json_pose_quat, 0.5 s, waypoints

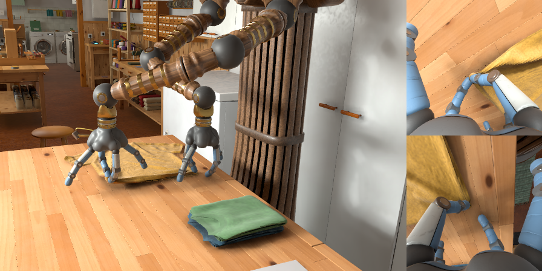R 460 283 875, 0 -1 -100, -42 91 -1, 36, tips 0 -28 178, 140 0 161, 0 27 179, -140 0 161. L 803 232 897, 0 0 -100, 11 -99 0, 0, tips 0 0 172, 140 0 160, 2 -17 176, -138 0 161. Base. Camera 1242 1494 1440, -52 -80 -28, -84 54 3
{"right": {"position": [0.460, 0.283, 0.875], "rotation": [0.001, -0.217, 0.976, -0.003], "gripper": 0.036, "thumb": [0.000, -0.028, 0.178], "index": [0.140, 0.000, 0.161], "middle": [0.000, 0.027, 0.179], "ring": [-0.140, 0.000, 0.161]}, "left": {"position": [0.803, 0.232, 0.897], "rotation": [0.001, -0.999, -0.053, -0.001], "gripper": 0.000, "thumb": [0.000, 0.000, 0.172], "index": [0.140, 0.000, 0.160], "middle": [0.002, -0.017, 0.176], "ring": [-0.138, 0.000, 0.161]}, "base": [0.000, 0.000, 0.000]}

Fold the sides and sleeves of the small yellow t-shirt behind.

{"right": {"position": [0.458, 0.284, 0.873], "rotation": [0.000, -0.217, 0.976, 0.000], "gripper": 0.040, "thumb": [0.000, -0.030, 0.179], "middle": [0.000, 0.030, 0.179]}, "left": {"position": [0.804, 0.232, 0.896], "rotation": [0.002, -0.999, -0.053, -0.001], "thumb": [0.000, -0.010, 0.164], "index": [0.139, 0.000, 0.161], "middle": [0.000, -0.006, 0.170], "ring": [-0.140, 0.000, 0.160]}}
